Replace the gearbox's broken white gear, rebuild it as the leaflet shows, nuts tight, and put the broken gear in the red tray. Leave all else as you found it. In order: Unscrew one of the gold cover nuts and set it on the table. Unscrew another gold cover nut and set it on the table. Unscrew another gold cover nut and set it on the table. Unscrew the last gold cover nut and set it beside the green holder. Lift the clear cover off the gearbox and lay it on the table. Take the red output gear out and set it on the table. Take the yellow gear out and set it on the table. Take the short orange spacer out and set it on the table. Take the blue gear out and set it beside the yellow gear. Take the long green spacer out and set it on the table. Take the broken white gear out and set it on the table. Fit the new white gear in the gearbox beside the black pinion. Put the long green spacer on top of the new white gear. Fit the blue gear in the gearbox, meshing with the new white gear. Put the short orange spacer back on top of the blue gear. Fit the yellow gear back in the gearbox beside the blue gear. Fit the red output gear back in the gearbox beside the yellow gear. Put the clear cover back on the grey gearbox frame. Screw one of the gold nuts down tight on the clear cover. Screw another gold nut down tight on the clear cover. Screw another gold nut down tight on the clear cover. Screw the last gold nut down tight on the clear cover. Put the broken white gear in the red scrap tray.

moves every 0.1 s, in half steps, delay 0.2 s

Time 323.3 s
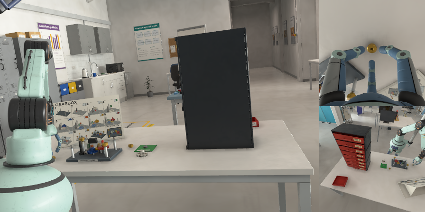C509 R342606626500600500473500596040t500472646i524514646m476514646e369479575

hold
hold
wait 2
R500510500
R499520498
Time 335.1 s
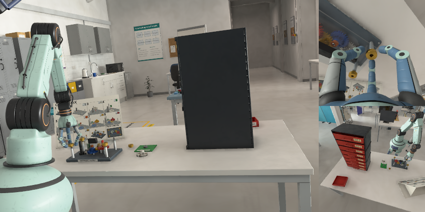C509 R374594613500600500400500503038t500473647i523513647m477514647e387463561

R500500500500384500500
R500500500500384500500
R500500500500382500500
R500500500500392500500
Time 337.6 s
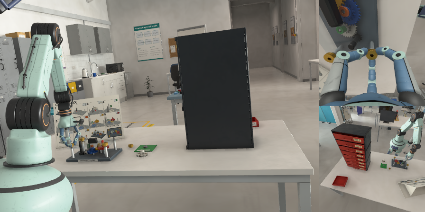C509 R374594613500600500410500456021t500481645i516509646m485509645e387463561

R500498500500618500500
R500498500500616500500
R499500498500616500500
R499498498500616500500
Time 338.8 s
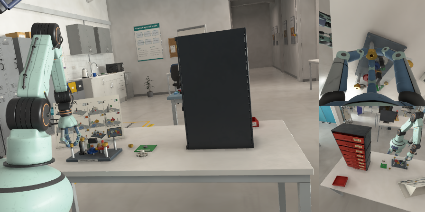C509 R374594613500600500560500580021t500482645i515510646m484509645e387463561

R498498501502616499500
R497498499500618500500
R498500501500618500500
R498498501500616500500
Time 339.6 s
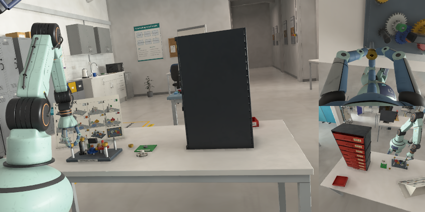C509 R374594613500600500573500432021t500482645i516509646m485509645e387463561

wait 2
Rt500506498i491495496m508494496
Rt500501500i499500500m501500500
Rt500498500i502501500m498501500
Rt500496500i503502500m497502500
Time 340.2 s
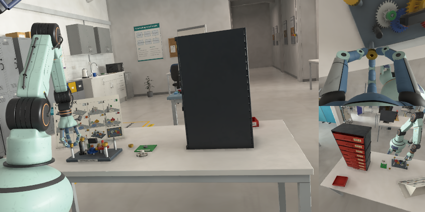C509 R374594613500600500550500414022t500481646i517510646m484510646e387463561

Rt500495499i503501499m496502499
Rt500497500
Rt500498500i503501500m497501500
Rt500498501i503502501m497501501
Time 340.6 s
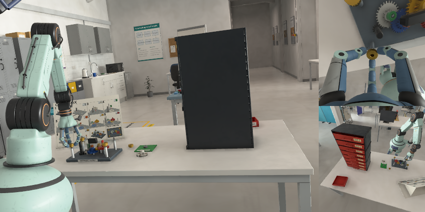C509 R374594613500600500550500414030t500477645i520511646m481512645e387463561

R500500500500474500500t500498501m497501501
R500500500500426500500t500498501
R500500500500394500500
R500500500500384500500
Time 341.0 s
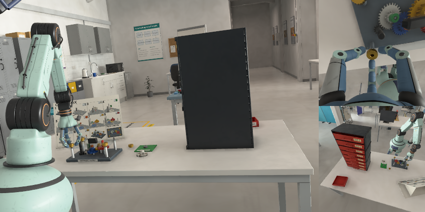C509 R374594613500600500571500429036t500474646i523513647m478513646e387463561

R500500500500384500500
R500500500500386500500
R500500500498384501500
R500502500498384501500
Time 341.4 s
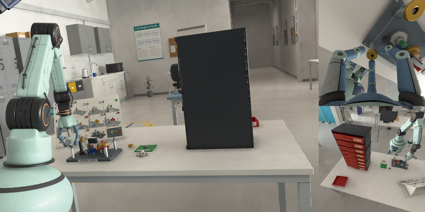C509 R374594613500600500600500499037t500474646i523513647m477513646e387463561

R500502500500384500500
R500500500500382500500
R500498500498384501500
R500500500498386501500
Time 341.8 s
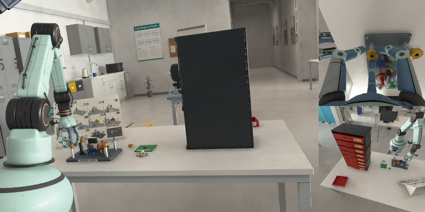C509 R374594613500600500563500578037t500474646i523513647m477513646e387463561

R500500500500384500500
R500500500500382500500
R500500500500382500500
R500500500498384501500
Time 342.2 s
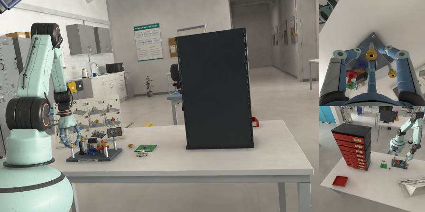C509 R374594613500600500480500598037t500474646i523513647m477513646e387463561

R500500500498384501500
R500500500500384500500
R500500500500384500500
R500500500500384500500
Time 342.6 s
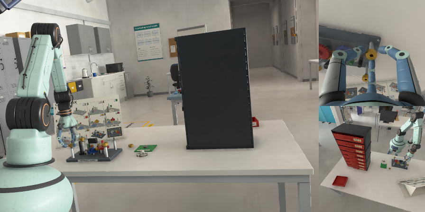C509 R374594613500600500411500546037t500474646i523513647m477513646e387463561

R500500500500384500500
R500500500500384500500
R500500500500382500500
R500500500500384500500
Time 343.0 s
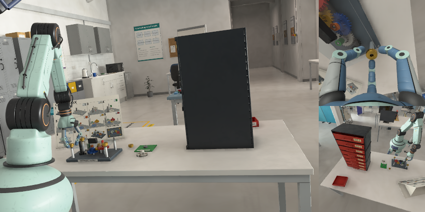C509 R374594613500600500414500449037t500474646i523513647m477513646e387463561

R500500500500384500500
R500500500500384500500
R500500500500410500500
R500500500500460500500
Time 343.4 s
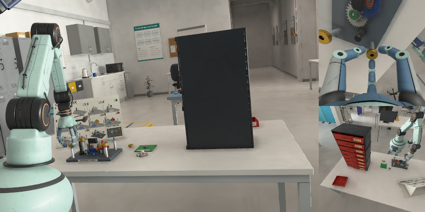C509 R374594613500600500475500403037t500474646i523513647m477513646e387463561

R500500500500490500500
hold
hold
Rt500505500i496497500m503498500
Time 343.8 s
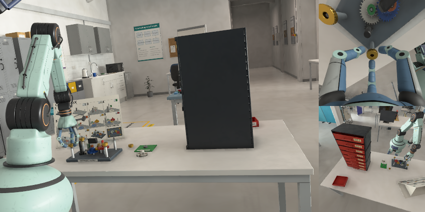C509 R374594613500600500504500400037t500474646i523513647m477513646e387463561

hold
Rt500505500i496497500m503498500
Rt500504500i496498500m504498500
hold
Rt500502499i497499498m501499499
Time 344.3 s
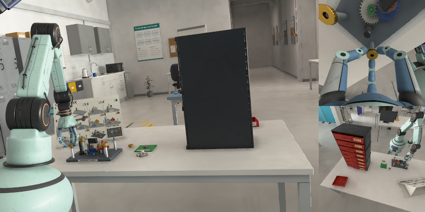C509 R374594613500600500504500400027t500479647i519510647m481511646e387463561

Rt500505497i493496496m505497497
Rt500506497i491495496m506496497
R500500500500526500500t500507497i491495496m507496497
R500500500500574500500t500508497i489494495m508496497
R500500500500606500500t500509496i487493493m509494495
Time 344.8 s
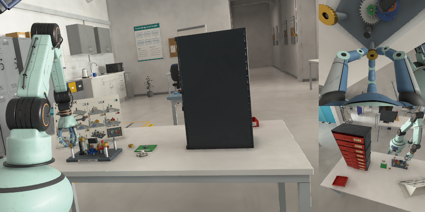C509 R374594613500600500496500400022t500481646i517509646m484510645e387463561

R499500498500616500500t500510496i486493493m510493495
R499498498500618500500t500511495i484493492m511492494
R498498501500618500500t500513494i483492491m513492493
R498500501500614500500i482492491m514492492
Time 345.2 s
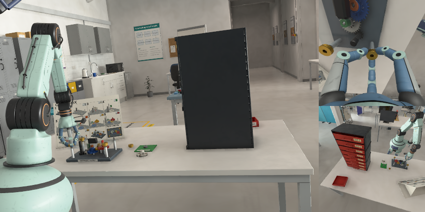C509 R374594613500600500429500429021t500481646i517508646m484509645e387463561

R498498501500616500500
R498498501500616500500
R498500501500616500500
R498498501500616500500
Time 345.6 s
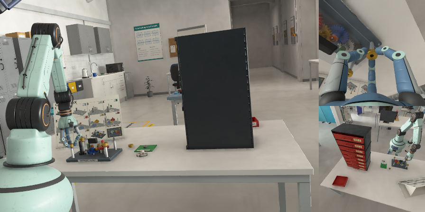C509 R374595613500600500402500521021t500481646i517508646m484509645e387463561

R498498501502616499500
R498500501502616499500
R498498501500618500500
R500498500500616500500
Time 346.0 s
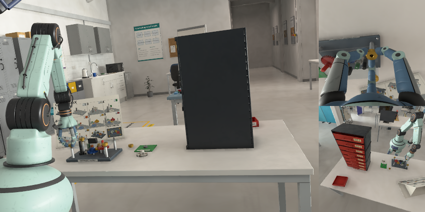C509 R374595613500600500445500584021t500481646i516508646m484509645e387463561

R500500500500616500500
R498498501500618500500
R500498500502616499500
R500500500502614499500i484492491m515491492
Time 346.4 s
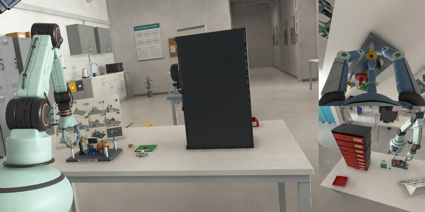C509 R374595613500600500531500595021t500482646i516508646m484509645e387463561

R500500500500616500500
R500498500500618500500
R500498500502618499500
R500500500502616499500
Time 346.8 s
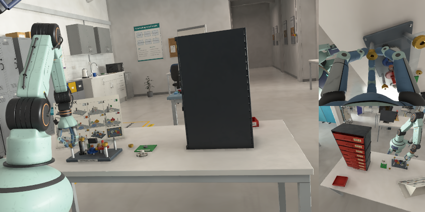C509 R374595613500600500597500525021t500482646i516509646m484509645e387463561

R500500500500616500500
R500498500500618500500
R499498498500618500500
R499500498500590500500
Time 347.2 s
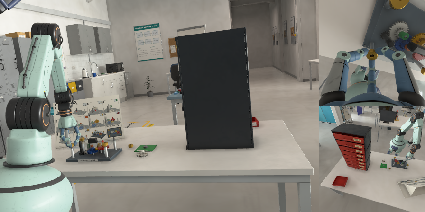C509 R374595613500600500587500450021t500482646i516509646m484509645e387463561

R500500500500542500500
hold
Rt500508496i488496494m509493495
hold
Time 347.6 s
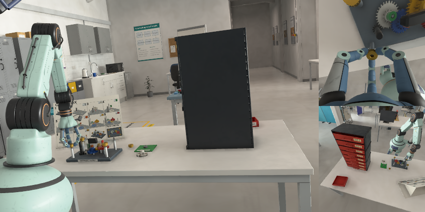C509 R374595613500600500550500413021t500482646i516508646m484509645e387463561

Rt500504499i494498498m505497498
Rt500501500i500499500m501500500
Rt500498500i502500500m499501500
Rt500496500i503501500m497502500
Rt500494500i505503500m495503500
Rt500494500i505504500m494503501
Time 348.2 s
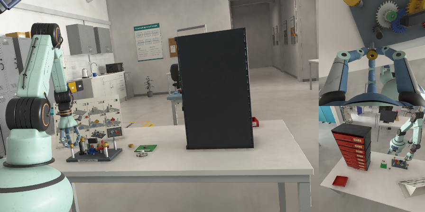C509 R374595613500600500550500413024t500480646i518509646m483510645e387463561

Ri503503500m496502501
hold
R500500500500474500500
R500500500500428500500
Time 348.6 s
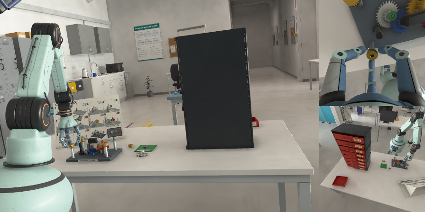C509 R374595613500600500550500413037t500474646i523513646m477513646e387463561

R500500500500396500500
R500500500500388500500
R500500500500386500500
R500500500500388500500
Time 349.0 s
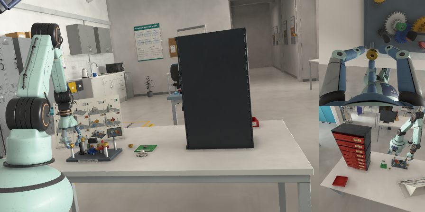C509 R374595613500600500589500455037t500473646i523513646m477513646e387463561

R500500500500388500500
R500500500500386500500
R500500500498386501500
R500500500498386501500
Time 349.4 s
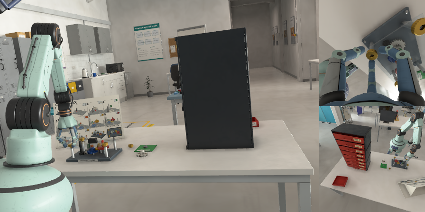C509 R374595613500600500596500529037t500473646i523513646m477513646e387463561

R500500500500388500500
R500500500500388500500
R500500500500388500500
R500500500498386501500
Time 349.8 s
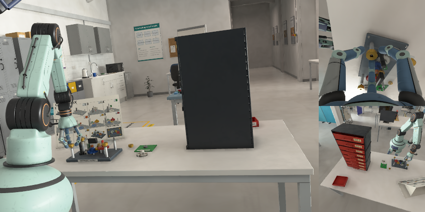C509 R374595613500600500540500592037t500473646i523513646m477513646e387463561

R500500500498386501500
R500500500500386500500
R500500500500412500500
R500500500500458500500
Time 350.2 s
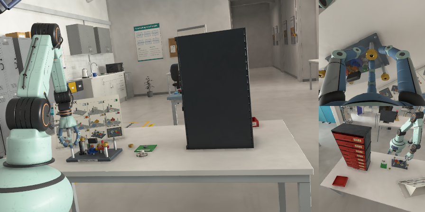C509 R374595613500600500456500590037t500473646i523513646m477513646e387463561

R500500500
hold
hold
Rt500504500i496498500m504498500
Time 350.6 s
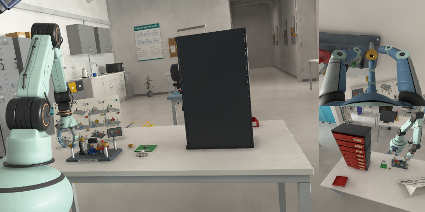C509 R374595613500600500424500565037t500473646i523513646m477513646e387463561

hold
Rt500504500i496498500
Rt500504500i496498500m504498500
Rt500504500i497498500
Rt500501500i498499499m502499499
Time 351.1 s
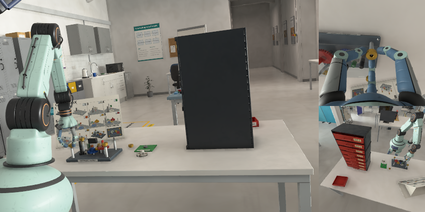C509 R374595613500600500424500566029t500477646i519511646m481511646e387463561

Rt500509496i488493494m512493494
Rt500512494i484491491m516491491
R500500500500524500500t500514493i483490490m518490490
R500498500500568500500i483490490m518489490
R500498500500598500500t500514494
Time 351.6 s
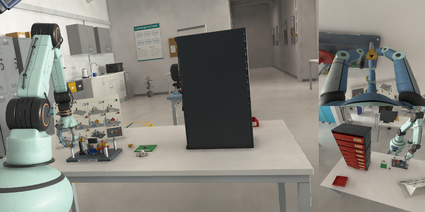C509 R374595613500600500430500571021t500481645i515509645m484510645e387463561

R499498498500606500500t500515493i481489489m519488489
R499498498500608500500t500517491i479488486m521487486
R497498499500608500500t500519490i476486484m524485484
R498498501500608500500t500520489i475485483m526485482
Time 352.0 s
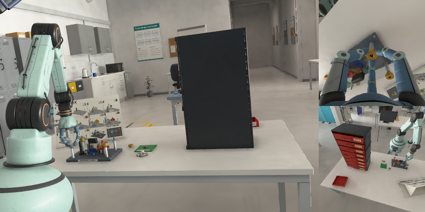C509 R374595613500600500490500599021t500481645i515509645m484509645e387463561

R498498501502608499500i476485483
R497498499502608499500
R497498499500608500500
R498498501500608500500
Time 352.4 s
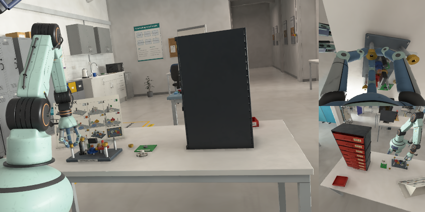C509 R374595613500600500566500575020t500482645i515509645m484509645e387463561

R498498501500608500500
R498498501500600500500
R498498501502584499500
R498498501502564499500
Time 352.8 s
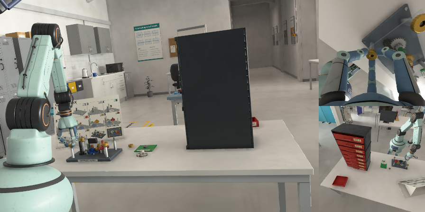C509 R374595613500600500600500503020t500482645i515509645m484510645e387463561

R499498503500546500500i473487483m523483483
R499498503500528500500
Ri471490483m520480484
hold
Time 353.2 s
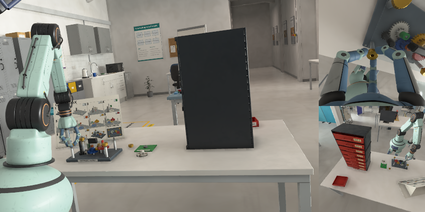C509 R374595613500600500591500459020t500482645i518506645m487512645e387463561

Ri471491483
Ri471492482m520478483
R500498500500502500500t500510496i485495493m511490493
Rt500499500i500499500m501500500
Rt500498500i502501500m499501500
Rt500496500i503502500m497501500
